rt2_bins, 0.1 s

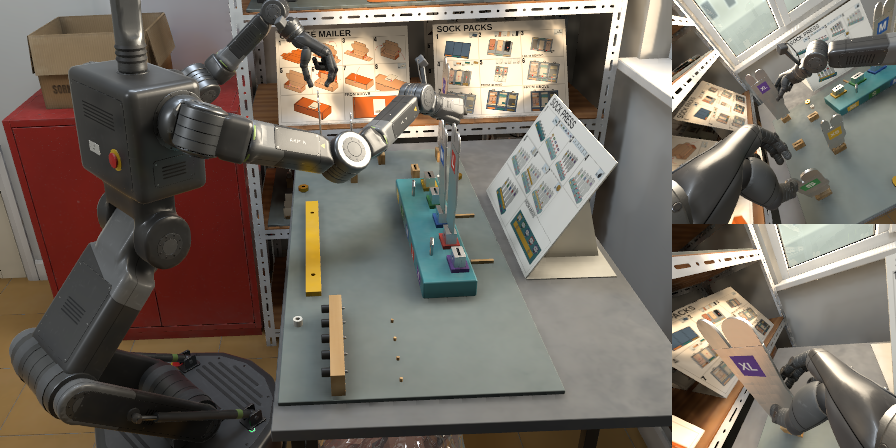R 804 -230 164, 54 62 -57, 74 -68 -3, 29, tips 15 25 124, 24 69 125, 6 69 125, -10 40 66, -21 39 60. L 569 27 252, -9 -12 -99, -74 67 -2, 29, tips 15 -25 124, 24 -69 125, 7 -69 125, -10 -41 66, -22 -39 59. Base. Camera -624 -1341 807, 59 65 -48, 73 -68 -4

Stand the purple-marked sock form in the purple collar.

0 128 128 128 128 128 128 177 128 128 128 128 128 128 128 128 128 128 128 128 128 128 128 127 127 119 128 128 128 178 128 128 128 128 128 128 128 128 128 128 128 128 128 128 128 128 128 128
